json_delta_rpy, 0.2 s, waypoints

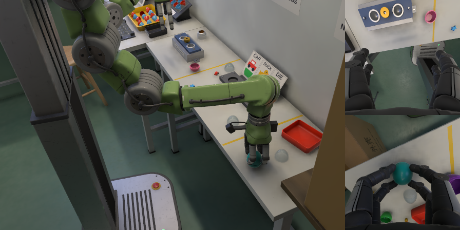R 474 -291 40, 0 0 -100, 16 99 0, 24, tips 20 -19 146, 18 21 146, -18 18 146, -18 -18 146. L 309 385 206, 0 0 -100, 1 -100 0, 126, tips 18 74 147, 18 -74 147, -18 -74 147, -18 74 147. Camera 183 -960 843, 6 75 -65, 98 -16 -10

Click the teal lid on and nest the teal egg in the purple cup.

{"right": {"position": {"x": -4.1, "y": 1.0, "z": -13.2}, "rotation": {"roll": 0.1, "pitch": 0.2, "yaw": 0.0}, "grip": 0.07, "thumb": {"thumb_x": -2.1, "thumb_y": 14.1, "thumb_z": -5.0}, "index": {"index_x": 1.0, "index_y": -19.7, "index_z": -7.2}, "middle": {"middle_x": 1.0, "middle_y": -18.3, "middle_z": -7.1}, "ring": {"ring_x": 1.0, "ring_y": 19.0, "ring_z": -7.9}}, "left": {"position": {"x": 0.2, "y": 0.1, "z": -0.1}}}
